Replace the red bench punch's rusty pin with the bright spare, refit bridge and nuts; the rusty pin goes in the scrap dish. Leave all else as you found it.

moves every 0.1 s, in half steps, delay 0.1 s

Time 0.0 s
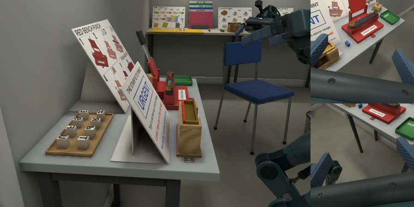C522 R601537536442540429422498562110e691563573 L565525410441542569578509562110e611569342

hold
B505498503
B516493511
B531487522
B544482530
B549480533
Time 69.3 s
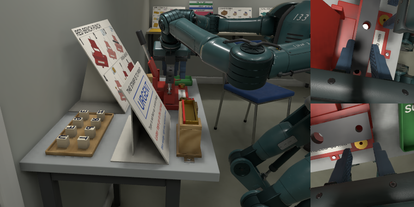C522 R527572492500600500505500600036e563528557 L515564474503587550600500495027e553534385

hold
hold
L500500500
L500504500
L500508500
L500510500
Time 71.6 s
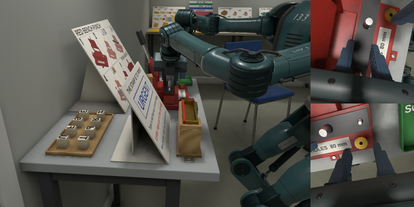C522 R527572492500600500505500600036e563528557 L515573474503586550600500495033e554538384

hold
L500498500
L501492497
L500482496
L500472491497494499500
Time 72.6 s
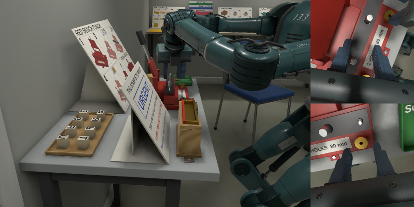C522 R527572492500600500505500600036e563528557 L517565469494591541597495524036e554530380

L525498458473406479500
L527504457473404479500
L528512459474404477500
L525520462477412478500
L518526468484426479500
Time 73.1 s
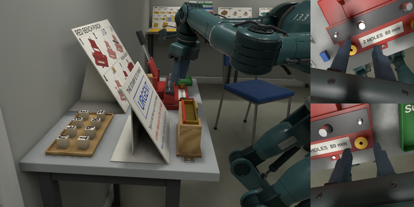C522 R527572492500600500505500600036e563528557 L523565459489599513552495585036e554524381

L513528475490440483500
L510526482494458487500
L505518491497476493500
L503508497498490496500
L500502500
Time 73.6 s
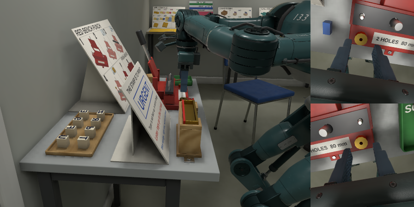C522 R527572492500600500505500600036e563528557 L526571453499600500507500600036e553526383

hold
hold
R500506500 L500504500
R502512499 L502512499
R501522497 L502522499
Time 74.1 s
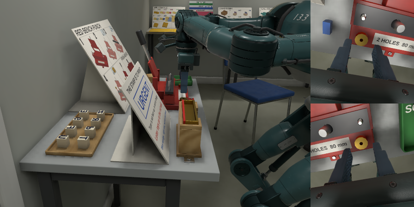C522 R527573492500600500505500600036e563528557 L526572453500600500506500600036e553526383

R501528497 L501528497
R501532497 L501532497
R501532497 L502534499
R499528498 L500528500
R499520498 L500520500
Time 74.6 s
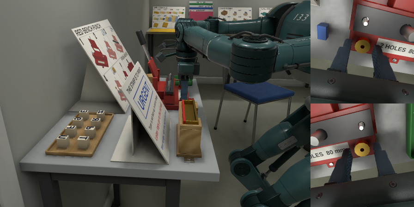C522 R527581492500600500505500600036e563532557 L527580452500600500506500600036e554530382

R500512500 L500512500
R500508500 L500508500
hold
hold
R500498500500500500479 L500500500500500500479
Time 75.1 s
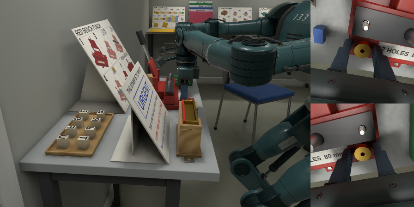C522 R527583492500600500505500600036e563533557 L526582452500600500506500600036e554531382

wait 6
R500500500500500500490
hold
hold
hold
hold
R500494500500496500500 L500494500500498500500
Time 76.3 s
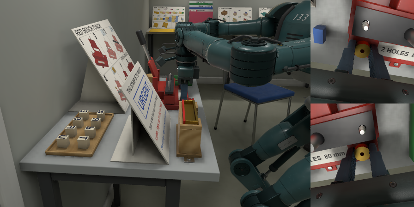C522 R527583492500600500505500600023e563533557 L526582452500600500506500600023e554531382

R500488500500492500500 L500488500500494500500
R500476500500482500500 L500480500500490500500
R500468500500470500500 L500474500500486500500
R498460501500456500500 L500466500500478500500
R496458502500442500500 L498462501500468500500
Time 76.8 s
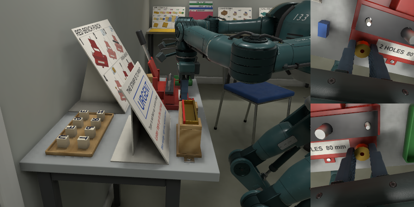C522 R527576492500600500483500599023e563530557 L526577452500600500494500600023e554529382

R495462502500426500500 L496462500500456500500
R492464501500414500500 L491464500502444499500
R488470503500408500500 L488466499501436497500e497478503
R486476502500406500500 L486470498499430498500
R482484504500404500500 L481478498498426501500
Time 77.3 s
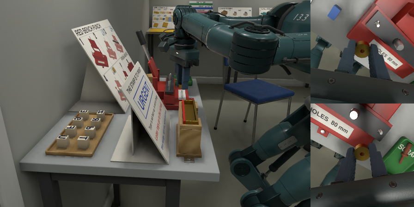C522 R524567492500600500420500559023e562525556 L524568452500600500446500584023e553524383

R478490505502404499500 L477486497500426500500
R475494507502402499500 L470490496500424500500
R472498506500402500500 L467496495500426500500
R474500505500402500500 L472502495500426500500
R478502505500406500500 L477504497500430500500
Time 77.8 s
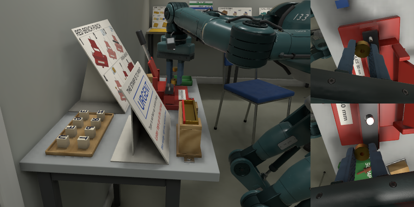C522 R518566494500600500401500485023e561524555 L517565451500600500407500538023e552522385

R484504503500414500500 L484506498500438500500
R490508502500426500500 L488508499500448500500
R496508502500446500500 L495508498500464500500
R500506500500464500500 L499504498500478500500
R500502500500482500500 L500502500500488500500
